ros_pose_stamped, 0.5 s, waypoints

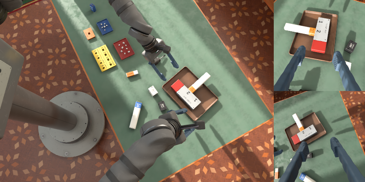R 729 -13 277, 46 32 -82, 46 -88 -9, 54. L 670 229 128, 59 -36 -73, -62 -78 -11, 67. Camera 566 -124 1055, -4 25 -97, 99 11 -1
right_pose: {position: {x: 0.7291, y: -0.0125, z: 0.2769}, orientation: {x: -0.930, y: -0.215, z: -0.275, w: 0.111}}
right_gripper: {position: 0.0538}
left_pose: {position: {x: 0.6699, y: 0.2295, z: 0.1276}, orientation: {x: 0.870, y: -0.325, z: 0.363, w: 0.071}}
left_gripper: {position: 0.0670}

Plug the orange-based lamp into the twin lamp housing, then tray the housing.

finished: true
